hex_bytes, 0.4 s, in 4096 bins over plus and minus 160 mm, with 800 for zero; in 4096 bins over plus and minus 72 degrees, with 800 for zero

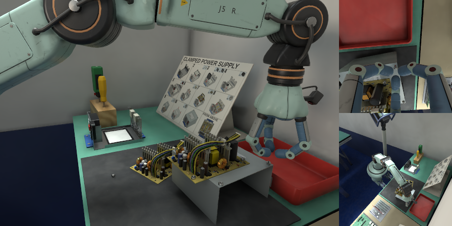R 214 223 407, 0 100 0, -19 0 -98, 11, tips 0 -13 132, 12 7 133, -12 7 133. Base. Camera 330, 0 31 95, 100 -1 0

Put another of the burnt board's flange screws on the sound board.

7EE81784B800800800DDB8007CD7FE8248177FF7CB8197FF800800800
